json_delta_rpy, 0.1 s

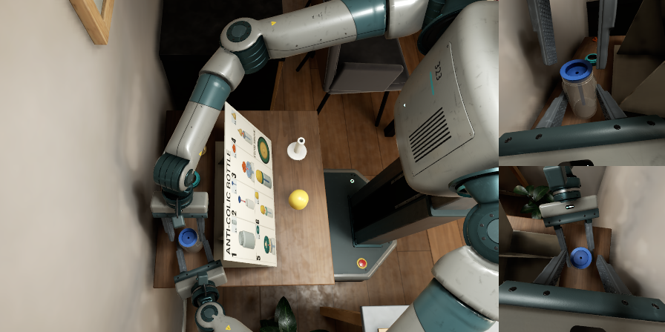R 636 178 145, 0 37 -93, 100 -1 0, 68. L 636 175 56, 30 -82 -50, -94 -34 0, 61. Base. Camera 501 321 1068, -4 -35 -94, -100 1 4

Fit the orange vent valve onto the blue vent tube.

{"right": {"position": {"x": 6.7, "y": -19.0, "z": 3.6}, "rotation": {"roll": 0.1, "pitch": 0.1, "yaw": -3.5}}, "left": {"grip": 0.43}}
